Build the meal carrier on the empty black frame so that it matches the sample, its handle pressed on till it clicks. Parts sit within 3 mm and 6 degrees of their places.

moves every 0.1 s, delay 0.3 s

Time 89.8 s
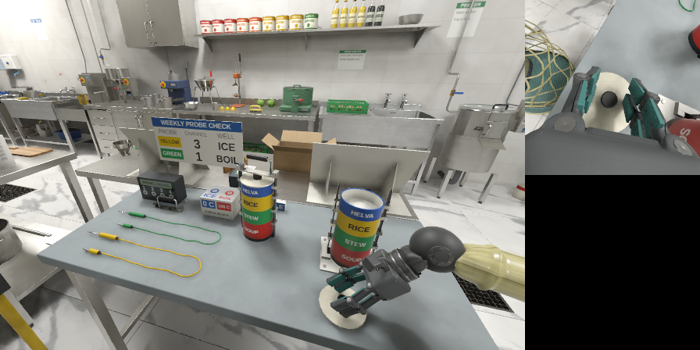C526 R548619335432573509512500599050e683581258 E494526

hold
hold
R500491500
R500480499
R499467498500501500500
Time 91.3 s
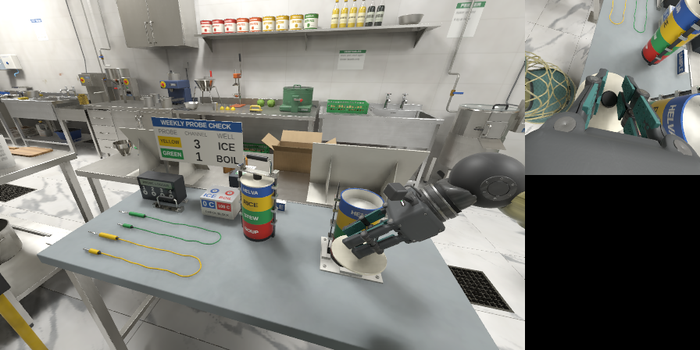C526 R552572339437573526539500592026e682571261 E494526

R509471518501518500500
R509475518501519500500
R509478519500519500500
R509482518500518500500e495485510
R508485518501518500500
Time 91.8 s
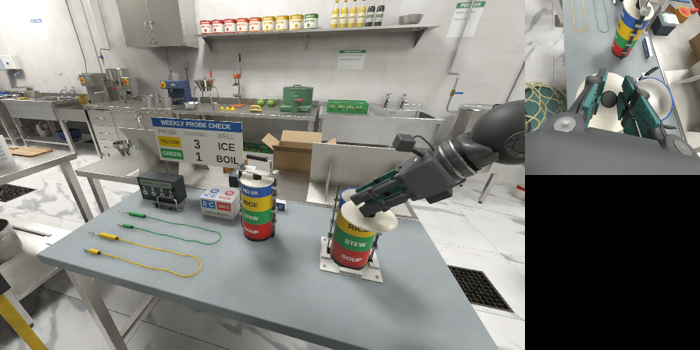C526 R558554350451573548570500572026e680561265 E494526

R508488519501518500500
R507489518501518500500
R507493517500519499500
R507496517500519499500
R506498517501518500500
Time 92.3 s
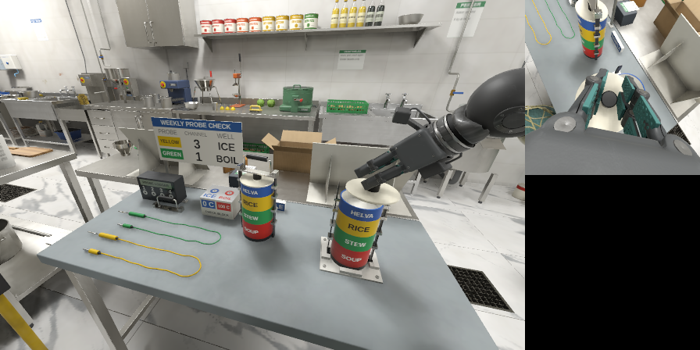C526 R562548359467573560588500547026e677553270 E494526

R506500516501518500500
R506503515500518500500
R505506515500518499500
R503509514500518499500
R503510513500517500500
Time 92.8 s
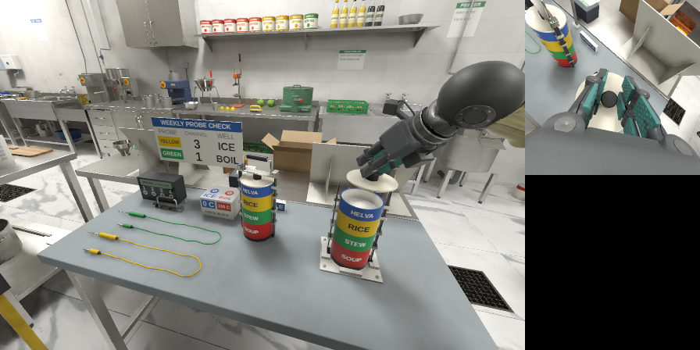C526 R566547368490573568599501515026e673543276 E494526

R502510510500514500500
R502509508500511499500
R501508506500508499500
R500506504500505500500
hold
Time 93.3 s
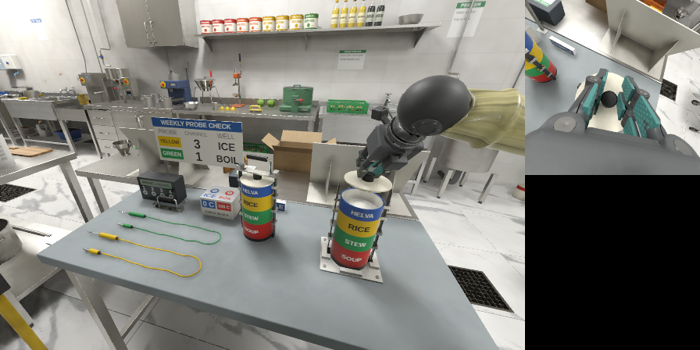C526 R568552375509573568599500486026e668534283 E494526

hold
hold
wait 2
R500506500e501505502
R499513501499500500500e501507504
R499518501
